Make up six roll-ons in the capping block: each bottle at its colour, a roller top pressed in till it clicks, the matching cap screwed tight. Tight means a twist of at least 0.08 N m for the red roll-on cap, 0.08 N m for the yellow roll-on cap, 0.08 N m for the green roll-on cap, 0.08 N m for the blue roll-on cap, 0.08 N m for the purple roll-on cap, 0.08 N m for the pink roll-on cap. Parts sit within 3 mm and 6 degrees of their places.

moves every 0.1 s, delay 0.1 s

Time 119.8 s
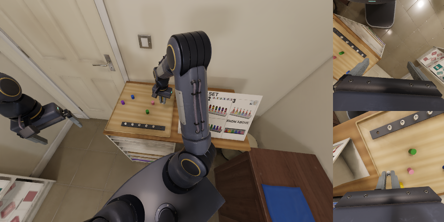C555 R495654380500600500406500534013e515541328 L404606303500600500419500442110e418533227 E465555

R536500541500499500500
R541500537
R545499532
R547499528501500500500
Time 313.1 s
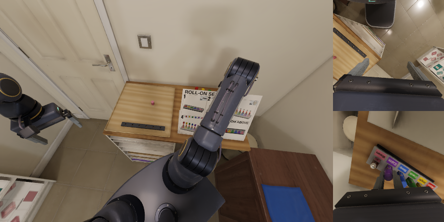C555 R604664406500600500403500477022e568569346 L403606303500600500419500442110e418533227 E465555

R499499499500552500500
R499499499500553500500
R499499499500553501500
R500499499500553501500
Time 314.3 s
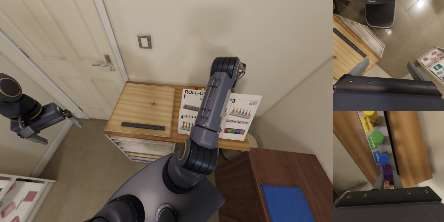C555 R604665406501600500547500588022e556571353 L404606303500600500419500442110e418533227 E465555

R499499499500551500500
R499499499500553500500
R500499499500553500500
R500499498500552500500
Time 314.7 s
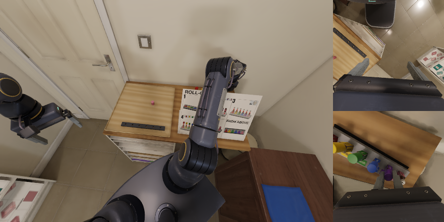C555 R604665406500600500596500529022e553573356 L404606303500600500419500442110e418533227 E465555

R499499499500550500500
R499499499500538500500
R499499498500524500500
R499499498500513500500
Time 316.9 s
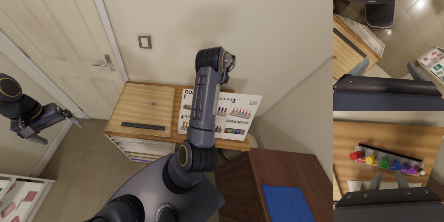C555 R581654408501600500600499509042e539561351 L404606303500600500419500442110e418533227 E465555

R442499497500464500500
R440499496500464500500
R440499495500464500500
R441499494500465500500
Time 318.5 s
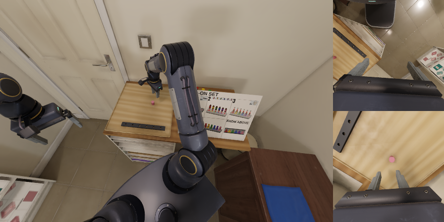C555 R480659399500600500434500575042e508554342 L404606303500600500419500442110e418533227 E465555

R493528498500482501500
R499519499500489501500
R500511499
R500505499
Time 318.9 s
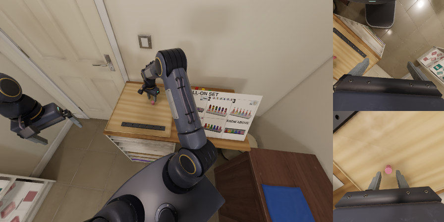C555 R475670399500600500415500553042e505561347 L404606303500600500419500442110e418533227 E465555

hold
hold
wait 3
R501499500
hold
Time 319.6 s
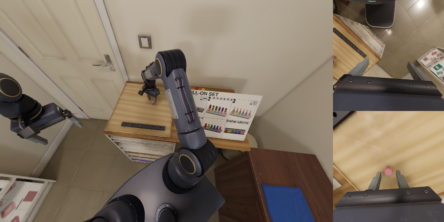C555 R475672399500600500415500552042e505562347 L404606303500600500419500442110e418533227 E465555

hold
hold
R501505500
R502511500
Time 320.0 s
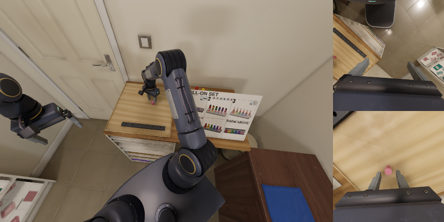C555 R475672399500600500415500552042e505562347 L404606303500600500419500442110e418533227 E465555

R502516500
R501517499
R500512499
R500505499
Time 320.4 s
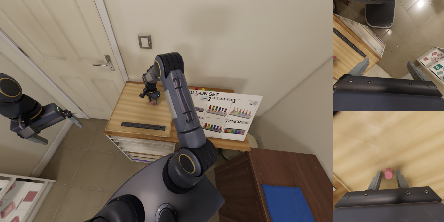C555 R475679399500600500415500552042e504566350 L404606303500600500419500442110e418533227 E465555

hold
hold
R501499500500500500460
R501499500500500500460
R500499499500500500460
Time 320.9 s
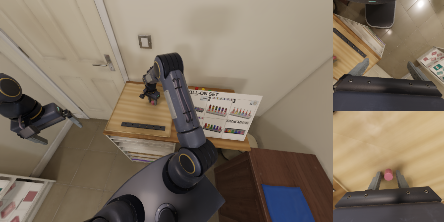C555 R475680399500600500415500552042e503567350 L404606303500600500419500442110e418533227 E465555

hold
R500499499501500500471
hold
R501499499500500500500
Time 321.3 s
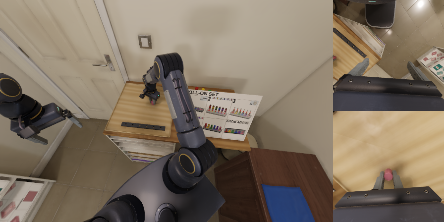C555 R475680399500600500415500552022e503566350 L404606303500600500419500442110e418533227 E465555

hold
hold
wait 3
R501488500500494500500
R502476500500486500500
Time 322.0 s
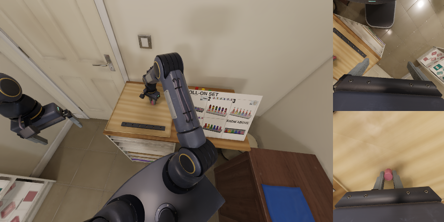C555 R476680399500600500414500551022e503566350 L404606303500600500419500442110e418533227 E465555

R508463502500478500500
R515456505500473500500
R527456510500471500500
R538462514500470500500
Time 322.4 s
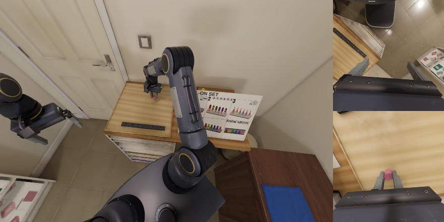C555 R480663401500600500402500519022e511559347 L404606303500600500419500442110e418533227 E465555

R548472515500470500500
R554481514500470500500
R557490511500470500500
R557495508500470500500
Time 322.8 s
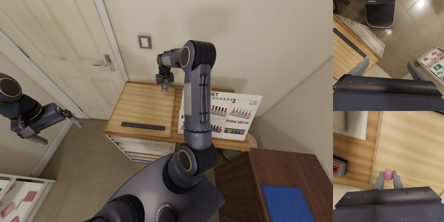C555 R501652408499600500403499474022e526554345 L404606303500600500419500442110e418533227 E465555

R557498505500470499500
R558499502500470499500
R557499499500470500500
R558499497500470500500
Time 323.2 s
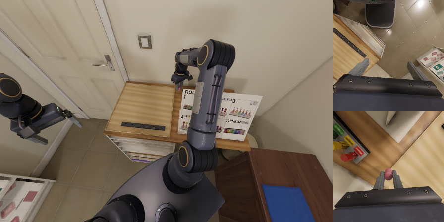C555 R526652410500600500424500435022e540554344 L404606303500600500419500442110e418533227 E465555

R559499495500470500500
R557500493500470500500
R557499492501470500500
R556499492501470500500
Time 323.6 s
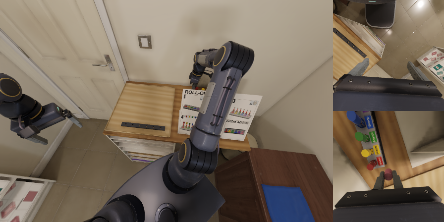C555 R552652408500600499461499408022e553554341 L404606303500600500419500442110e418533227 E465555

R558498491500470499500
R558499491500470499500
R558499491500469500500
R556500491500470500500e527512493
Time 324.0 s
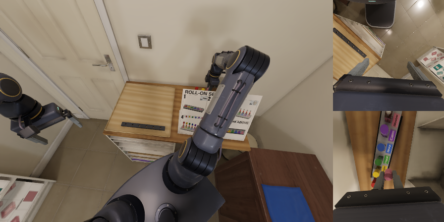C555 R574652405500600500500500400022e563556338 L404606303500600500419500442110e418533227 E465555

R559500492500470500500e527515494
R558500493501470500500
R551501495501472500500
R544503496500476499500
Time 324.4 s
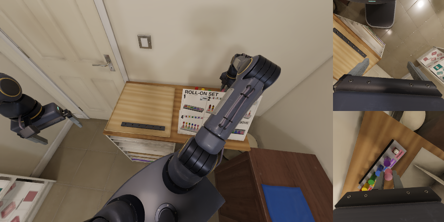C555 R599652403500600500544500410022e574562335 L404606303500600500419500442110e418533227 E465555

R534505497500482499500
R522507498500487500500
R511509499
R504508499501498499500
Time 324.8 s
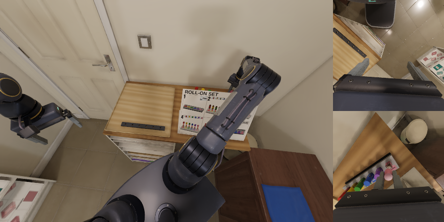C555 R615655402500600499568500427022e581570336 L403606303500600500419500442110e418533227 E465555

R500504499
R499500498500500500500
hold
hold
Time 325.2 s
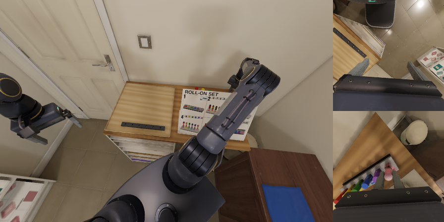C555 R616657402501600500569500428022e582571337 L403606303500600500419500442110e418533227 E465555

hold
R500499499
R499501499500498500500
R499503498500493500500
R499507498500490500500
R500510498501489500500
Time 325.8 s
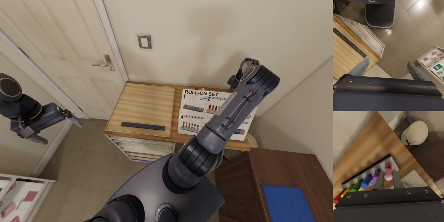C555 R615658402500600499572499431022e582572337 L403606303500600500419500442110e418533227 E465555

R499511498501489500500
R500512498500489500500e507509499
R500509499500491500500e508509498
Re505504498
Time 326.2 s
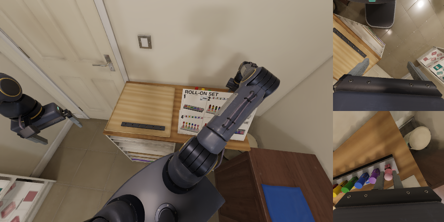C555 R615663402500600500583500444022e584574337 L403606303500600500419500442110e418533227 E465555

hold
hold
R500501499500518500500
R500501499500536500500
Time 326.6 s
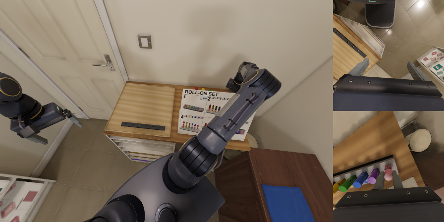C555 R615663402500600500585500447022e585575336 L404606303500600500419500442110e418533227 E465555

R500501499500547500500
R500501499500551500500
R500501499500553500500
R500501499500553500500
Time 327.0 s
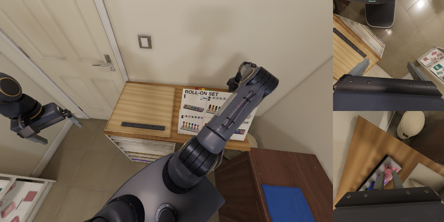C555 R615663402500600500536500407022e583574338 L404606303500600500419500442110e418533227 E465555

R500501499500554500500
R500501499500554500500
R500501499500553500500
R500501499500554500500
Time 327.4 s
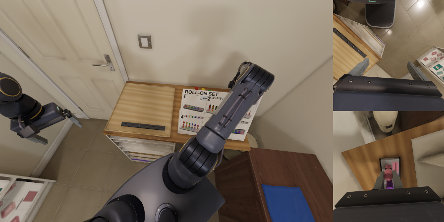C555 R615663402500600500459500409022e580573340 L404606303500600500419500442110e418533227 E465555

R500501499500554500500
R501501499500553500500
R501501499500554500500
R501501499500553500500
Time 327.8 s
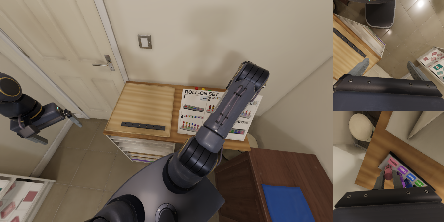C555 R615663402500600500406500465022e576572342 L404606303500600500419500442110e418533227 E465555

R500501499500553500500
R500501499500554500500
R500501498500553500500
R501501498500554500500
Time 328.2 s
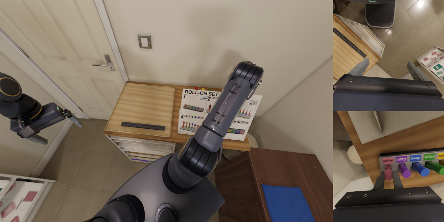C555 R615664402500600500405500533022e573573345 L404606303500600500419500442110e418533227 E465555

R500501498500554500500
R500501498500553499500
R500501498500554499500
R500501498500554500500
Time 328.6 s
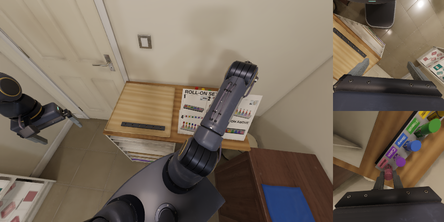C555 R616664402500600500466500594022e570573347 L404606303500600500419500442110e418533227 E465555

R500501498500553500500
R500501498500554500500
R500501498500553499500
R500501498500553499500
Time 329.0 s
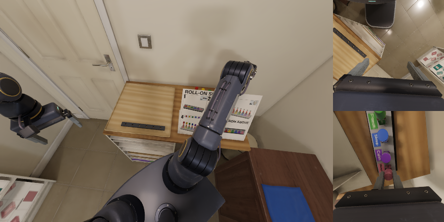C555 R616664402499600500544500590022e567573350 L404606303500600500419500442110e418533227 E465555

R500501499500554500500e495502504
R500501499500553500500
R500501499500553499500
R500501499500554499500
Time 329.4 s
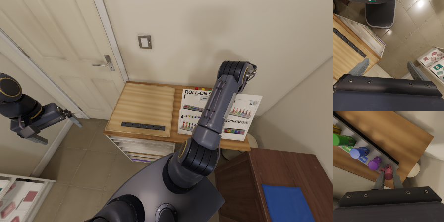C555 R616664402499600500595501532022e564574351 L404606303500600500419500442110e418533227 E465555

R500501499500553500500
R500501499500551500500
R500501499500539500500
R500501499500525499510
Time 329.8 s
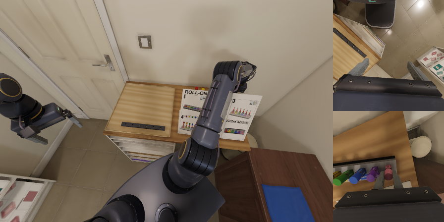C555 R615664402500600500590500456022e561576354 L404606303500600500419500442110e418533227 E465555

R500501499500513499508
hold
hold
R500500499500500500500
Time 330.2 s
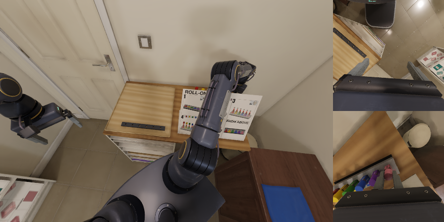C555 R615664402500600500577500436028e560576355 L404606303500600500419500442110e418533227 E465555

hold
hold
hold
hold
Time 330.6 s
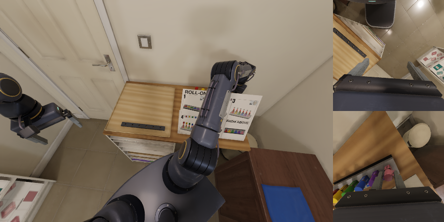C555 R615665402500600500577500436030e560576354 L404606303500600500419500442110e418533227 E465555

hold
hold
hold
R499498498
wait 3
R500499499500483500500
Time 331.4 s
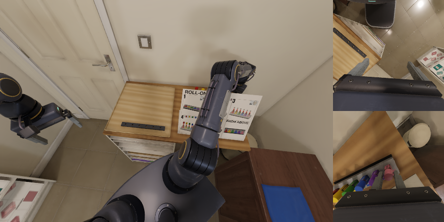C555 R615664402500600500577500436030e560576354 L404606303500600500419500442110e418533227 E465555

R500498499500464500500
R501497499500453500500
R501498499500450500500
R500499499500447500500
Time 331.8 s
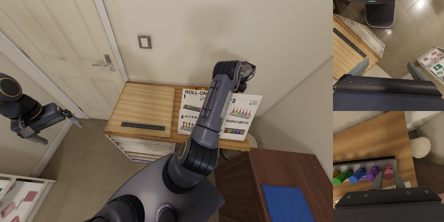C555 R615664402500600500594500466030e561575353 L404606303500600500419500442110e418533227 E465555

R500499499500447500500
R499499499500448500500
R499499499500447501500
R500499498500448501500
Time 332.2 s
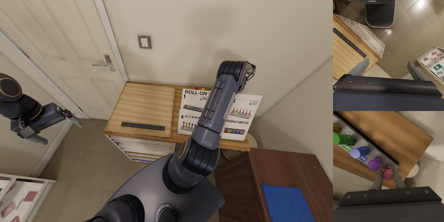C555 R615664402501600500586500552030e564574351 L404606303500600500419500442110e418533227 E465555

R500499498501448500500
R500499498501447500500
R500498499500447500500
R500499499500448500500
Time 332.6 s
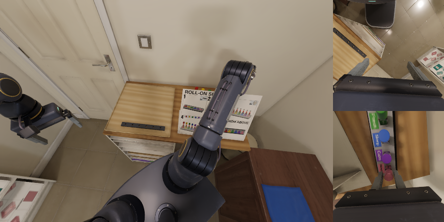C555 R615664402500600500523500597030e568572348 L404606303500600500419500442110e418533227 E465555

R499499499500448500500
R499499499500447500500
R500499499500447500500
R500498498500447500500
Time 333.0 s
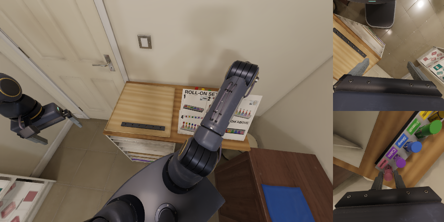C555 R615664402500600500456500590030e571572346 L403606303500600500419500442110e418533227 E465555

R500498498500448500500
R500499499500448500500
R500499499500448500500
R499499499500447500500
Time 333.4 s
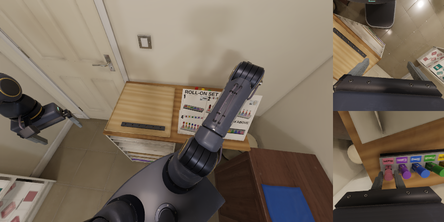C555 R615664402500600500402500522030e574572344 L403606303500600500419500442110e418533227 E465555

R499499498500448500500
R500499498500448500500
R500499499501448500500
R500499499501448500500
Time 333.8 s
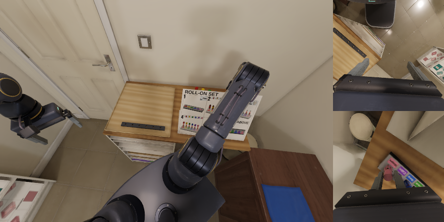C555 R615664402500600499417500445030e577572342 L403606303500600500419500442110e418533227 E465555

R500498499500448500500
R499498499500447500500
R500499499500448500500
R500499498500447500500
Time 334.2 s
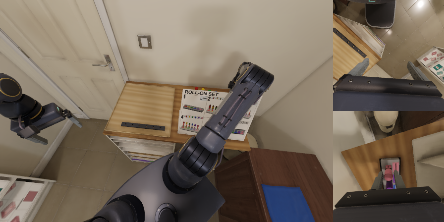C555 R615664402500600500480500402030e580573339 L403606303500600500419500442110e418533227 E465555

R500499498500449500500
R499499499500448500500
R500499499500450500500
R500499499501462500500
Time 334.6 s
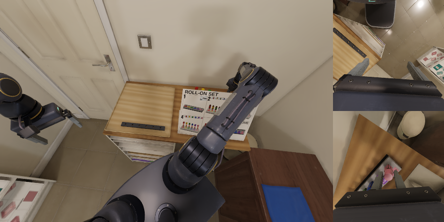C555 R615664402500600499556499417030e583574338 L403606303500600500419500442110e418533227 E465555

R500499498501476500485
R500499498500488500500
hold
hold
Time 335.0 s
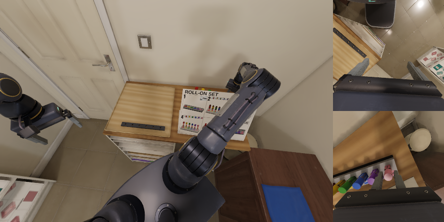C555 R615664402500600500585500447030e584575336 L403606303500600500419500442110e418533227 E465555

hold
hold
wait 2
R499499499500517500500
R499500499500536500500
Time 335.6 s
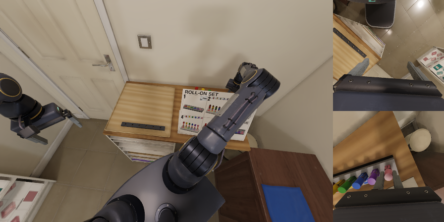C555 R615664402500600500585500447023e584575336 L403606303500600500419500442110e418533227 E465555

R500500499500546500500e497500502
R500500499501550500500
R500500499501551500500
R500500499500552500500
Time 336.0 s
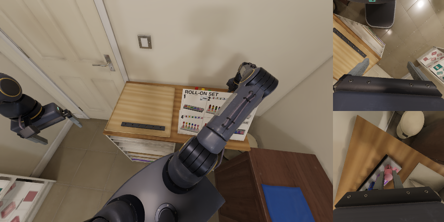C555 R615664402500600499545499410023e583574338 L403606303500600500419500442110e418533227 E465555

R500500499500552500500
R500500499500552499500
R500500499500552499500
R500500499500553500500
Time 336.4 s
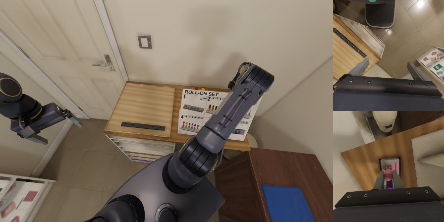C555 R615664402500600500459499409023e580573340 L404606303500600500419500442110e418533227 E465555

R500500498501552500500
R500500498500553499500
R500500498500553500500
R500500499500553500500
